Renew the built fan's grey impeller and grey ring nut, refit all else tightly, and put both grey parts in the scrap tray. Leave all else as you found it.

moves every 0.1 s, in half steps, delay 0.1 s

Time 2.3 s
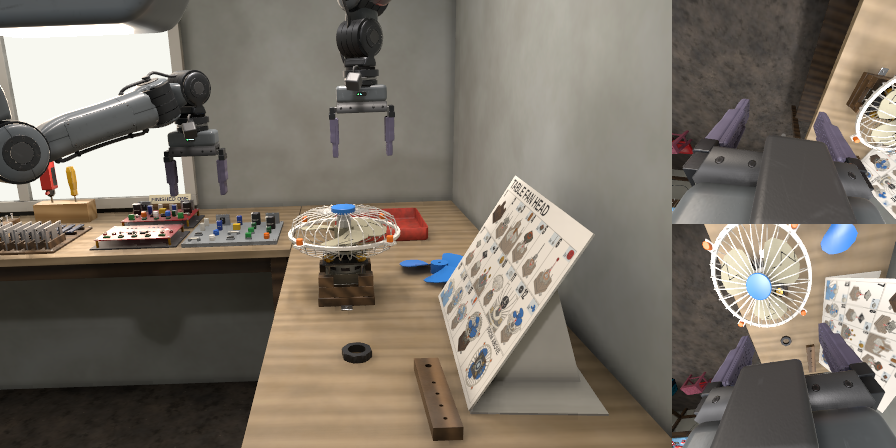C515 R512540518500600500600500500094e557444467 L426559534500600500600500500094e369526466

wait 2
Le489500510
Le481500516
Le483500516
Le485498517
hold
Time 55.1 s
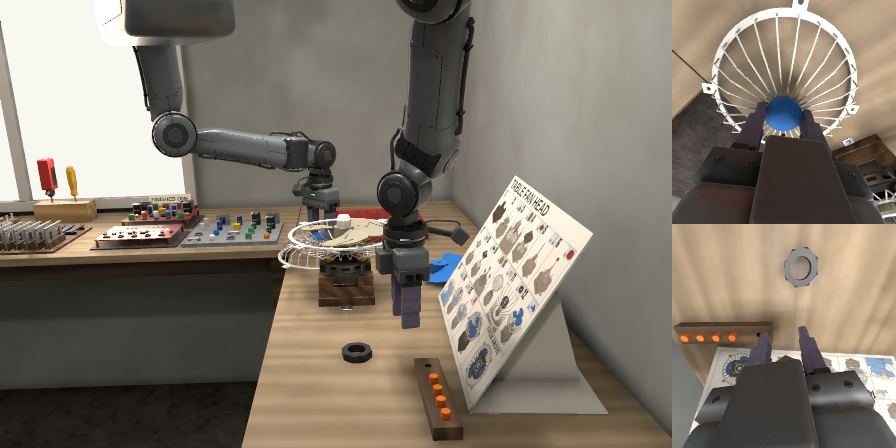C515 R525600457500600500482500598041e529474406 L488605596500600500569500427050e408530559

L500510500
hold
hold
hold
L500500500
hold
hold
hold
L500500500500500500514
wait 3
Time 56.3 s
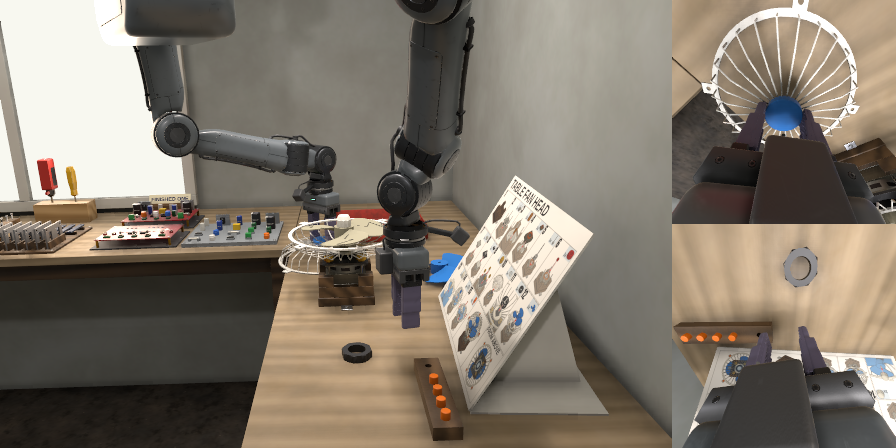C515 R525600457500600500482500598041e529474406 L488607596500600500569500427050e409530559

hold
hold
L500496500
L500488500
L499478498
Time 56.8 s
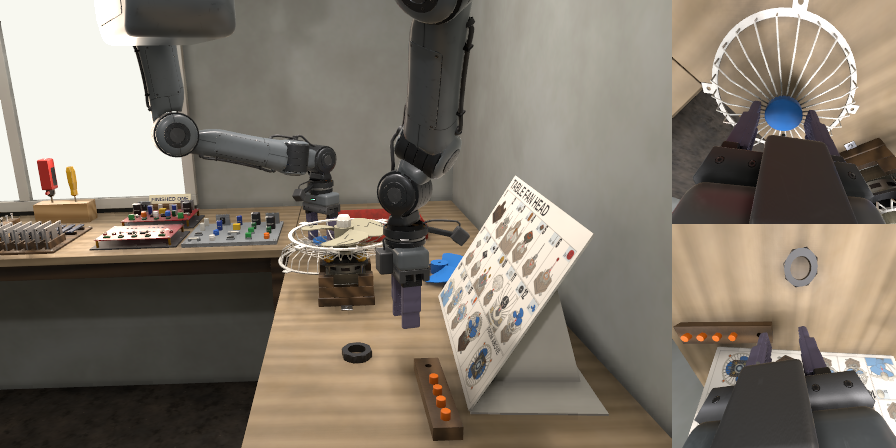C515 R525600457500600500482500598041e529474406 L488606596500600500569500427064e408530559

L500468494
L502460484502500499460
L506450469503502497460
L506444452505502495460
L508438438506502493500
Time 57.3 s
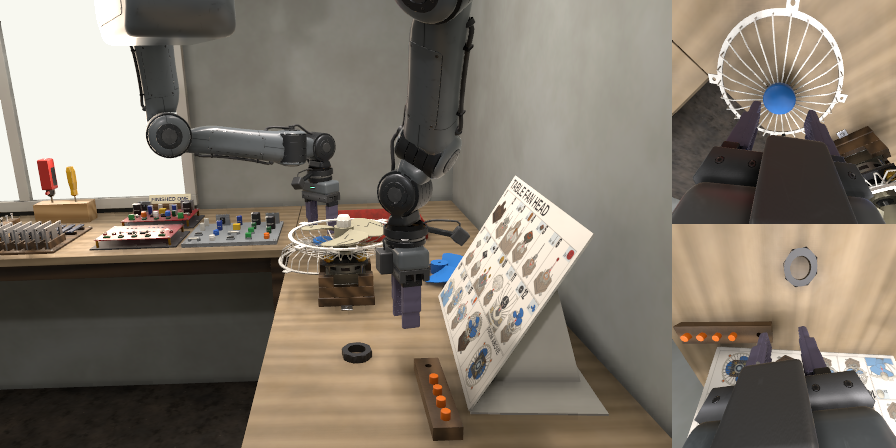C515 R525600457500600500482500598041e529474406 L489595591502600502568500427064e402530561

L508434430506504491460
L509434426506504491460
L502442420509504490471
L496456414509506488500
L483474409510506486500
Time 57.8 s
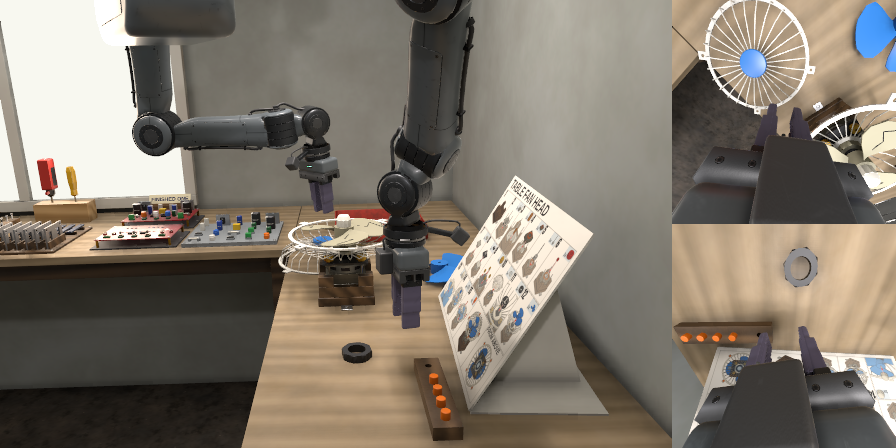C515 R525600457500600500482500598041e529474406 L490578570511599510566500425007e395528577

L471488407512506487500
L459494413512506487500
L448496422510506484500e552458601
L438498428508506484500e570452589
L426498437508506486500e593450570
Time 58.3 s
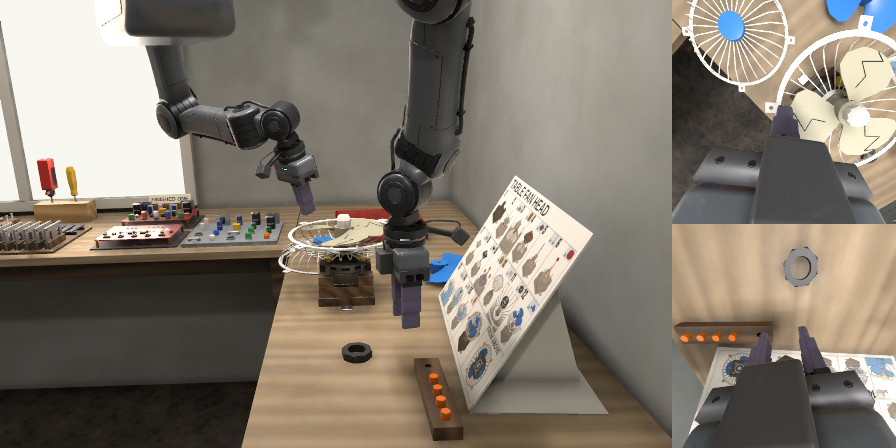C515 R525600457500600500482500598041e529474406 L479575547525595520561500421000e408517605

L419498446509506488500e603456542
L415500455509506488500e604464513
L417502464507506487500
L430502475506504491500
L447502482506502493500
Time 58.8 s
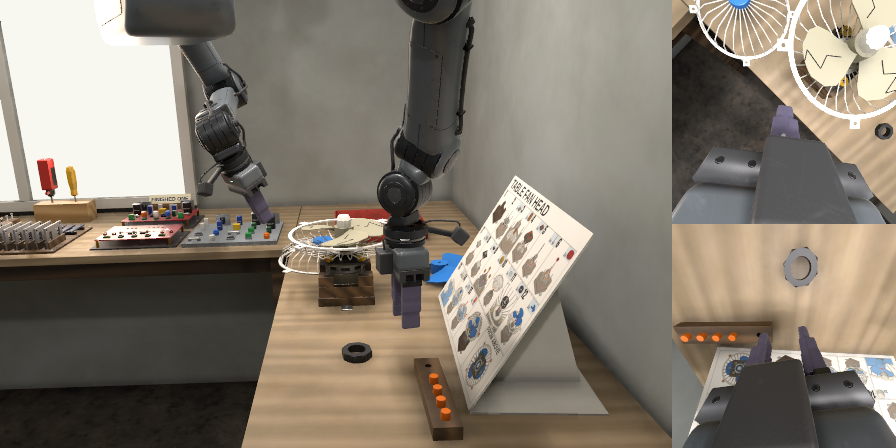C515 R525600457500600500482500598041e529474406 L456575535538589526557500418000e436508608

L464502486503502495500
L480502491
L489500495
L492500498
hold
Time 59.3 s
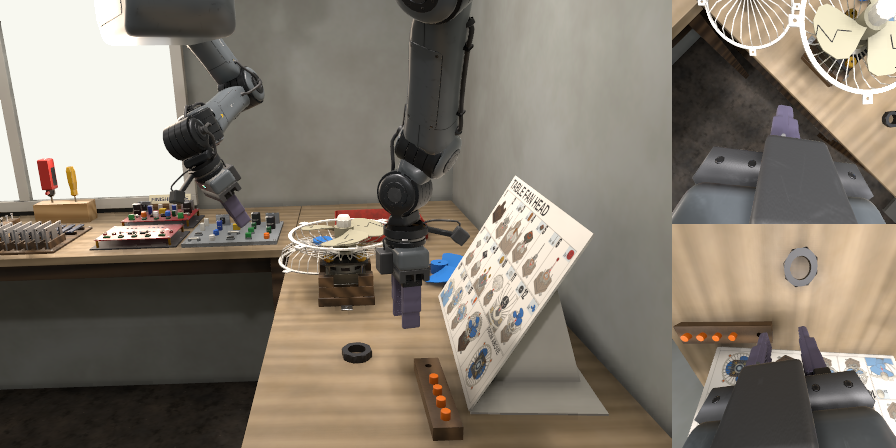C515 R525600457500600500482500598041e529474406 L448576532541587528556500417000e440508604

hold
L502500499501500498500
B503499494
B511496480
B521492463
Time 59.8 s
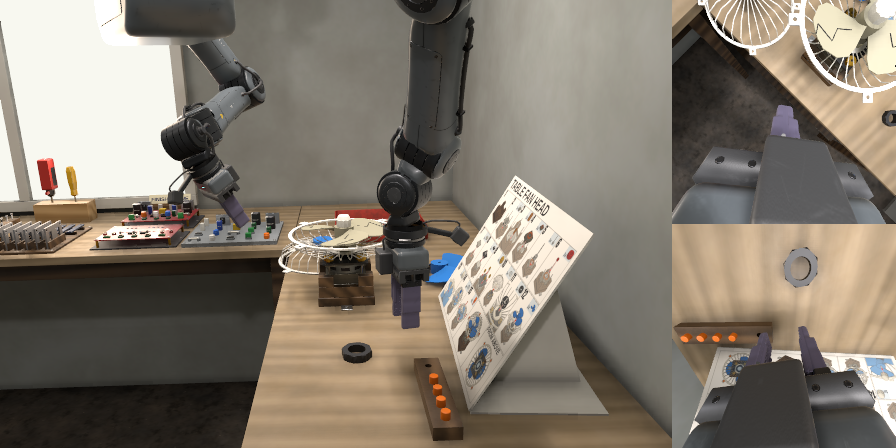C515 R525600456500600500484500599041e528474404 L449576532542587527555500417000e446508604

B528487449
B533484439
B535484435
B535485436
B531487442
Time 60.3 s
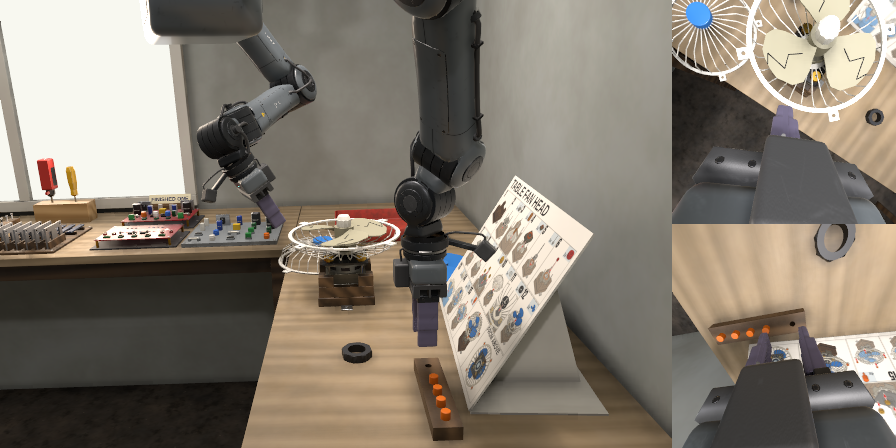C515 R532600436500600500505500600041e523474384 L474576527547586518536499407000e487508598

R498500499 B525490454
B517494469
B507498487
hold
hold
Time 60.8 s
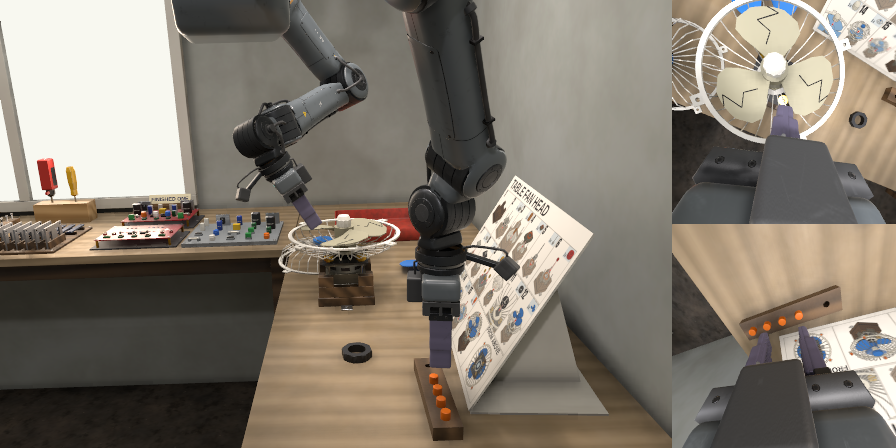C515 R533600425500600500517500599041e519474376 L487576522549586512524500403000e504508592

hold
hold
hold
hold
R497496512500506500500 L511498499500504500500
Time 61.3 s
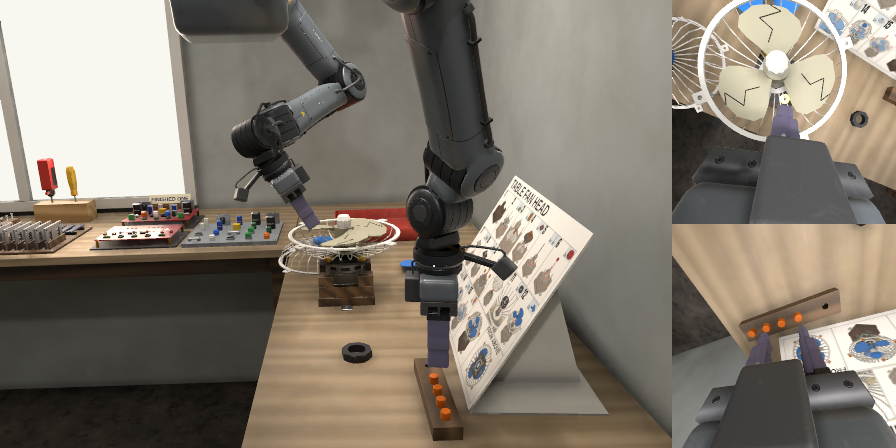C515 R533600426500600500517500599041e519474376 L486576523549587512525500403000e504508592

R493492525500514500500 L526496496500508500500
R488488546500526500500 L545496495500516500500
R481482563500538500500 L562494493500524500500
R476476583500548500500 L583492493500532500500
R473472594500554500500 L595494494500540500500
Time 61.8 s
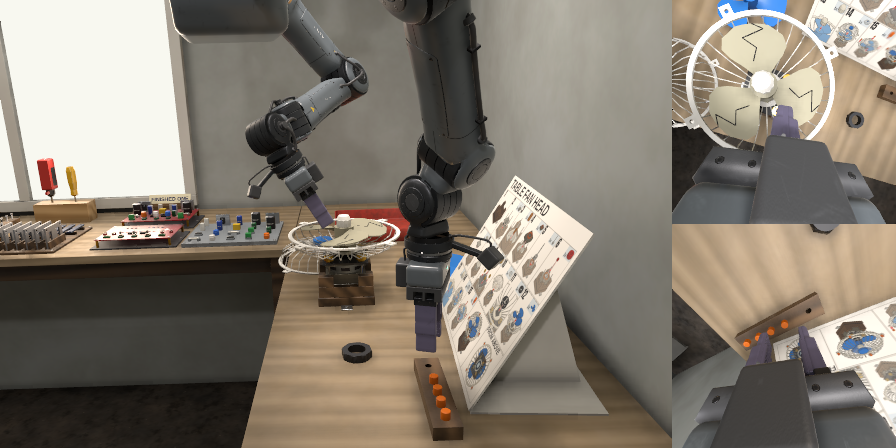C515 R529596437500600500540500592041e522478381 L498574521550587505510500400000e506502600

R472470600500558500500 L599494501500550500500
R472472600500560500500e536544559 L596494511500560500500
R472472600500560500500e539546570 L577494531500574500500e505412582
R472470600500558500500 L548494552499584502500e493398591
R469470602499560502500 L504492571499582502500e448414604
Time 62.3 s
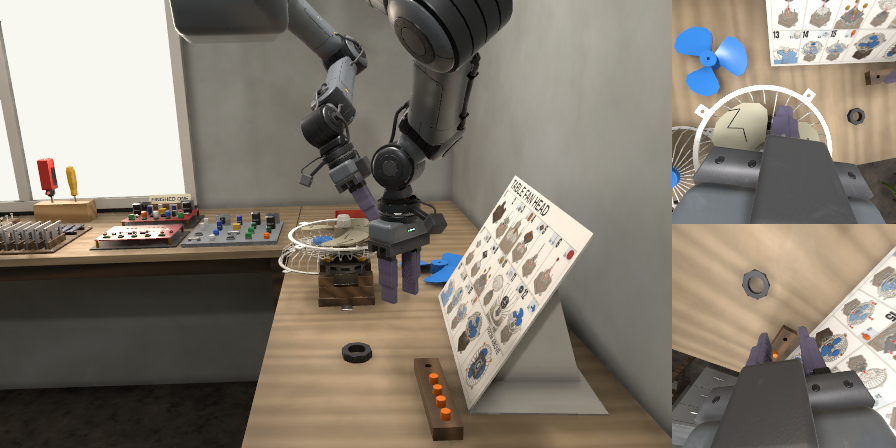C515 R522588464501600500582500558041e531490397 L522573525545587478454500411000e506483621

R469472602499560502500e539540603 L462494581498574499500e402442605
R468472599500560500500e552518617 L438496579498562499500e379462590
R472470598500560500500e559498629 L431498573498550499500e387466568
R475470597499560502500e555484636 L434502563500540500500
R472470598499560502500e546474640 L441504553500532500500e430472531
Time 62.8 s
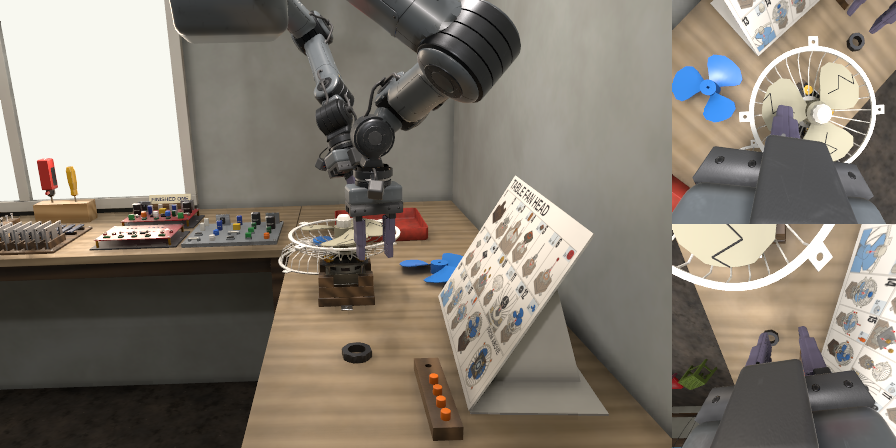C515 R514580492500600500600500506041e544494430 L510572546524587456412500452000e479470643

R470470598500560500500e535464642 L453512537500524500500e444488518
R470472598500560500500e522458638 L467520524500516500500
R473472596499560502500e511450633 L486526505
R474472592500556500500e501448622 L500532492
R475480580500548500500e494452602 L504538486
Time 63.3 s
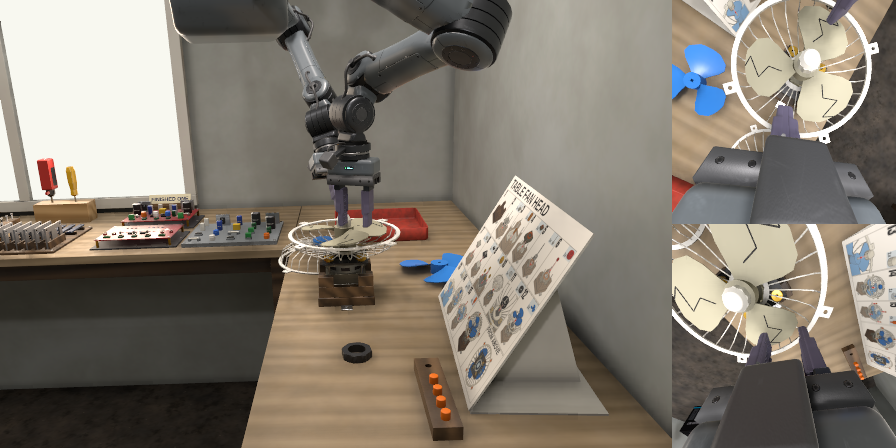C515 R506572519500600500588500452041e549482467 L501577553517587453406500467000e473471644

R478488567500540500500e486462583 L504538486
R488498544500528500500e487482550 L503530488
R493506527502516501500e490498522 L504522491
R495510511502508501500 L502514494
R499508502500502500500 L501508496
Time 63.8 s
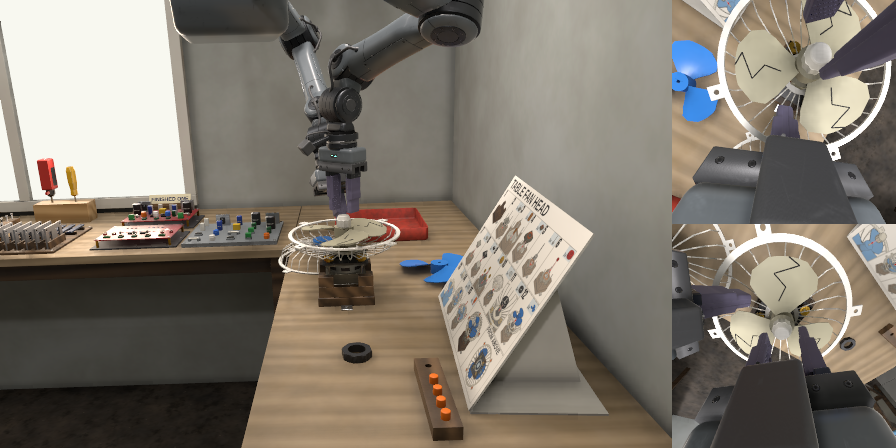C515 R502571532500600500571500430041e546478480 L502585550517587453406500467000e477477641

hold
hold
hold
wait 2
R500512500
R498524499
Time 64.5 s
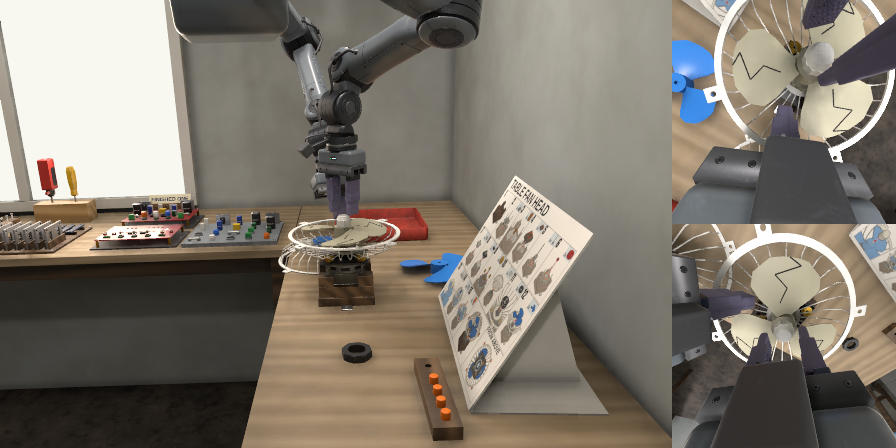C515 R502572532500600500571500430041e546479480 L502586549517587453406500467000e477477640

R498528499
R500524500499500502500
R500518500
R500510500
hold
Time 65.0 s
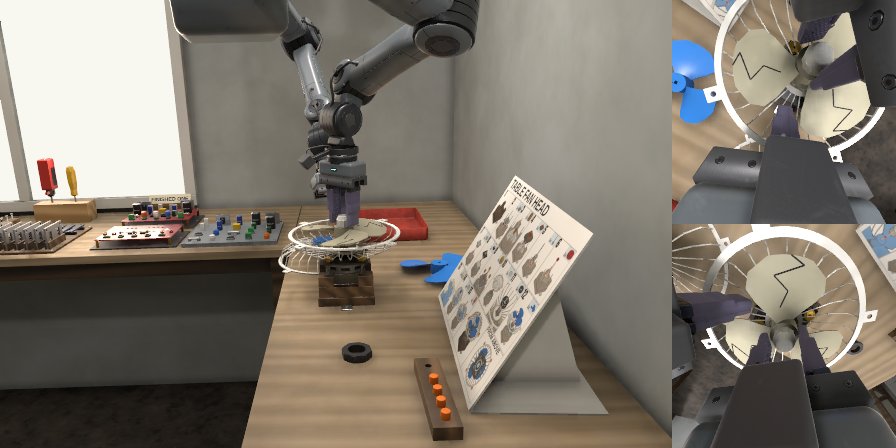C515 R502578532499600500571500429041e544482479 L502586549517587453406500467000e477477640

hold
R500500500500500500460
hold
hold
hold
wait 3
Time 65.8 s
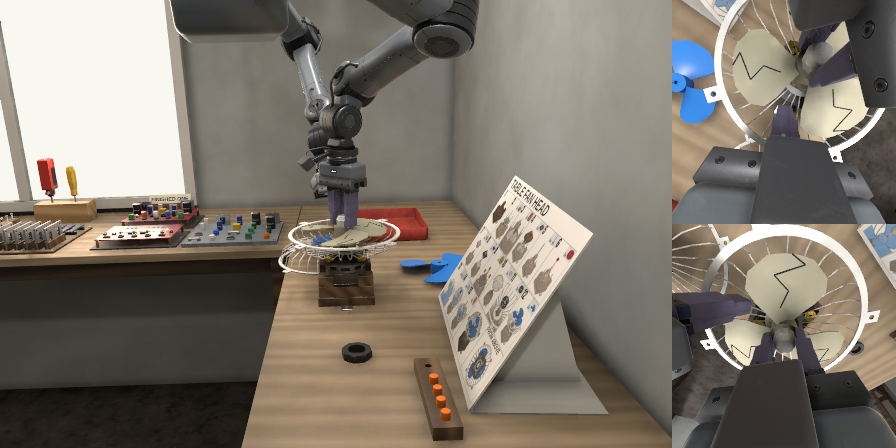C515 R501578532499600500571500430030e544482479 L502586550517587453406500467000e477477640

hold
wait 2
R500500500500486500500
R500500500500472500500
R500500500500456500500
R500500500500444500500e505476514
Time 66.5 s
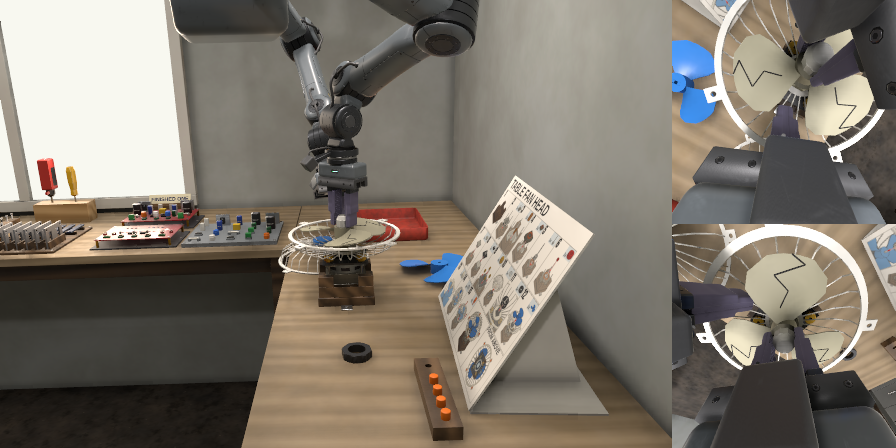C515 R502578532499600500584500445030e545480480 L502586550517587453406500467000e477477640

R500500500500430500500
R500500500500416500500e502490507
R498500499502402499500e501502498
R498500499502392501500e500498500
R500500500500386500500e500500500
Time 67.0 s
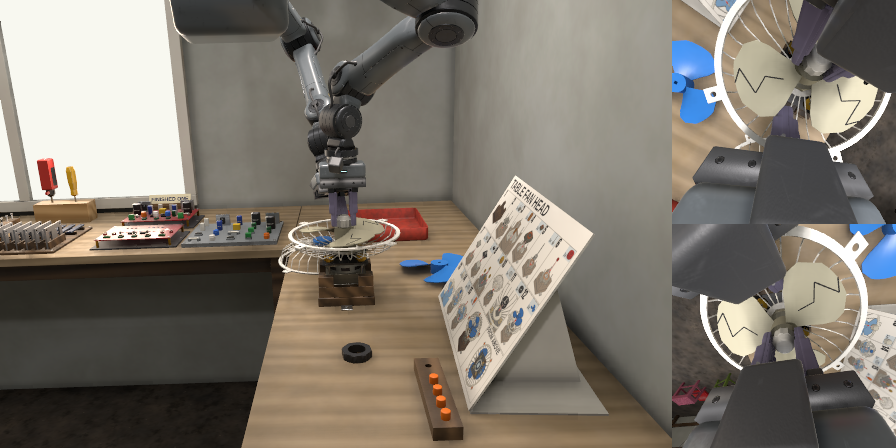C515 R501578532500600500597500525030e545477482 L502586549517587453406500467000e477477640

R500500500500384500500e500500500
R500500500500384500500e500500500
R500500500500386500500e500500500
R500500500500384500500e502498501
R500500500502384501500e501500498
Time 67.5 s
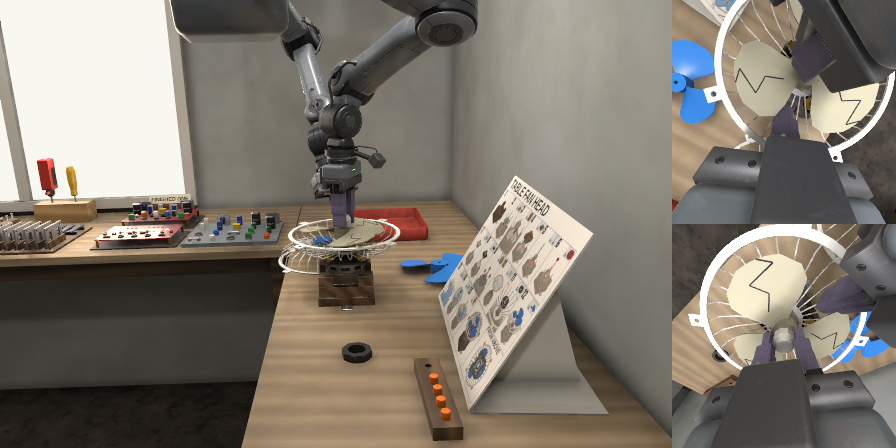C515 R502578532500600500522500597030e545477482 L502586550517587453406500467000e477477641

R500500500500384500500e501504496
R500500500500386500500e499498502
R498500499500386500500e500500500
R498500499500384500500e501502498
R500500500499384502500e501496502
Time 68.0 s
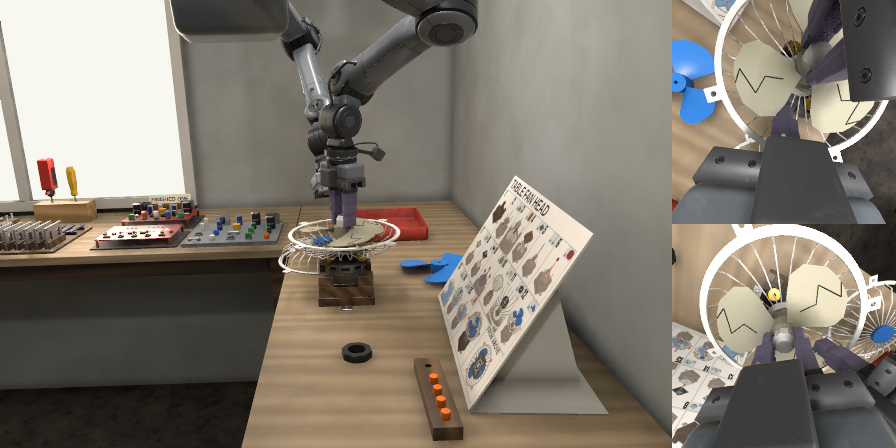C515 R502578532500600500424500565030e545477482 L502586550517587453406500467000e477477641

R500500500499386502500e500498500
R500500500500386500500e501500498
R499500498500384500500e500500500
R501500498500384500500e501502498
R500500500500384500500e499500502
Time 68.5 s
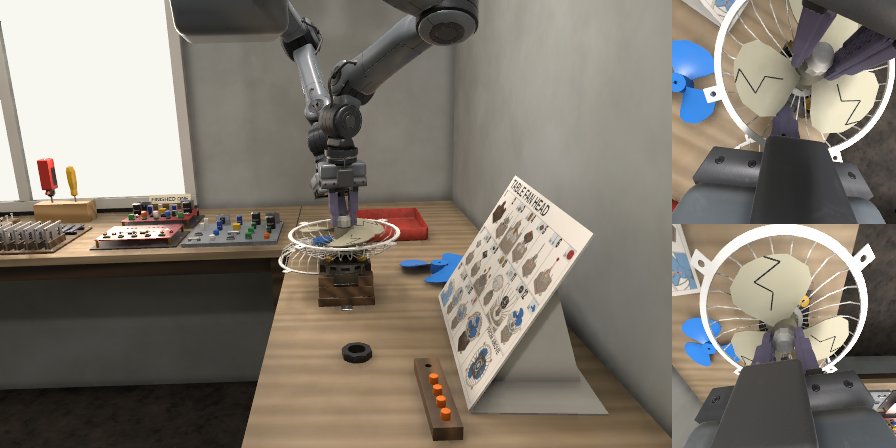C515 R502578532500600501407500462030e545477482 L502586550517587453406500467000e477477641

R500500500498384499500e499498504
R500500500498386499500e498504499
R501500498500386500500e501492504
R501500498500390500511e501484511
R500500500500414500500
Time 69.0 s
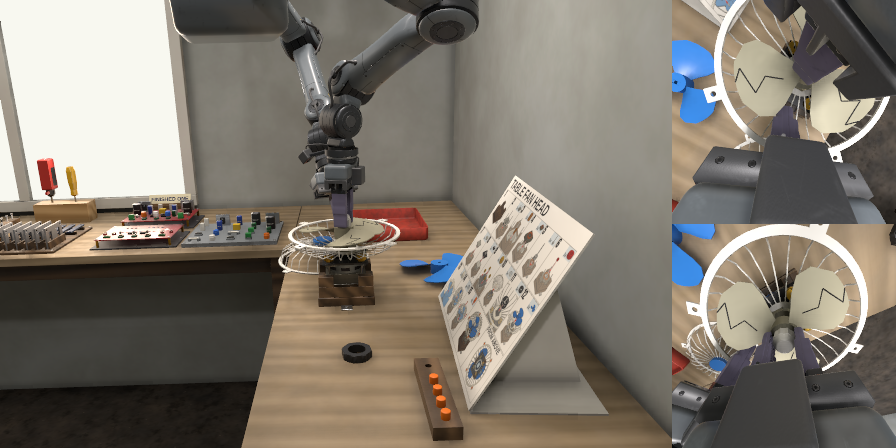C515 R501578532499600500489500401030e546475483 L502586549517587453406500467000e477477641

R500500500500442500500
R500500500500470500500
hold
hold
hold
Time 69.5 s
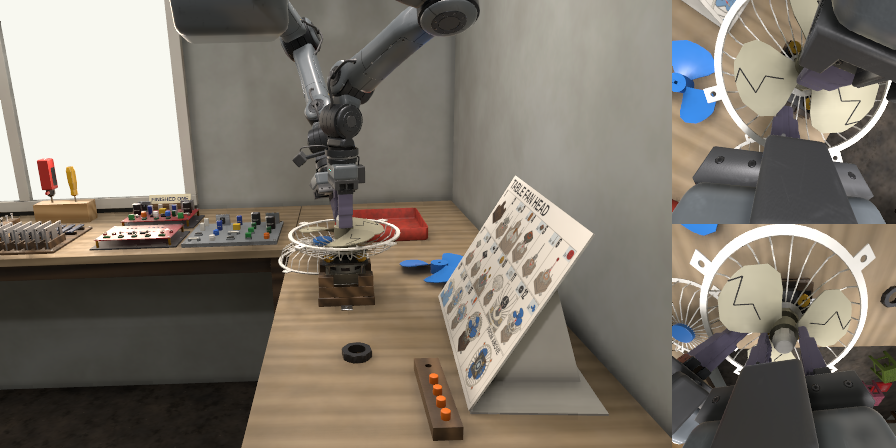C515 R501578532499600500516500401041e546473485 L502586549517587453406500467000e477477641

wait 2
R500500500500550500500
R500500500498600499500
R501500498498616499500e493548471
R500500500500616500500
R500502500500618500500
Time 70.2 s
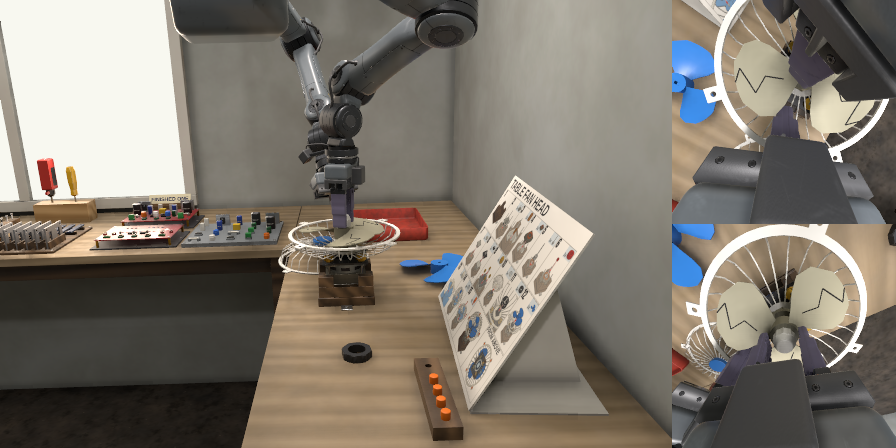C515 R501578532499600500449500414041e545482479 L502586550517587453406500467000e477477641

R500500500498618499500e494518490
R500500500498618499500e497508497
R502500501500618500500e500502500
R500500500500618500500e501502498
R500500500500616500500e500500500
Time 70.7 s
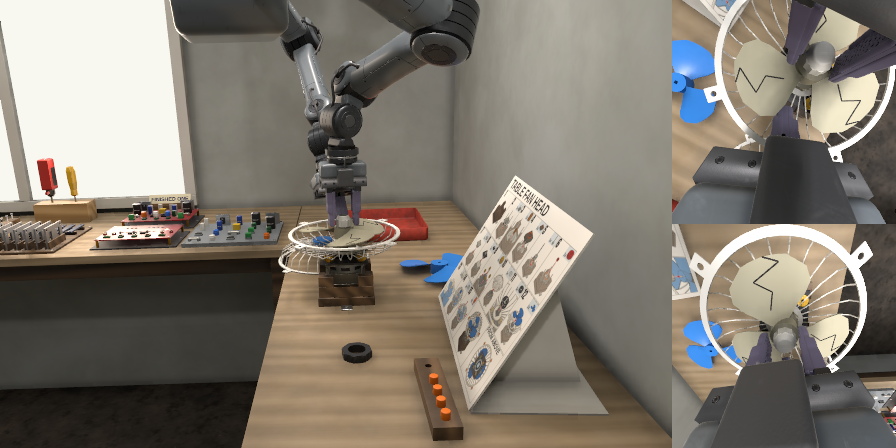C515 R502578532499600500400499509041e544485477 L502586549517587453406500467000e477477641

R500500500500618500500e501494504
R501500498498618499500e499500502
R500500500498618499500e498502501
R500500500500618500500e499498502
R500500500500618500500e500500500
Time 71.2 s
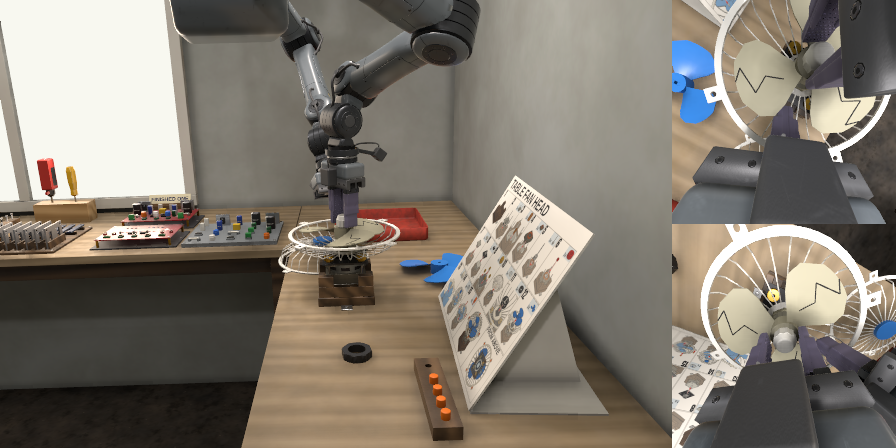C515 R502578532500600500464500593041e544484477 L502586550517587453406500467000e477477641

R500500500500618500500e499498502
R500500500500618500500e499498502
R500500500500618500500e498504499
R500500500500618500500e499502502
R500500500499618502500e499498502
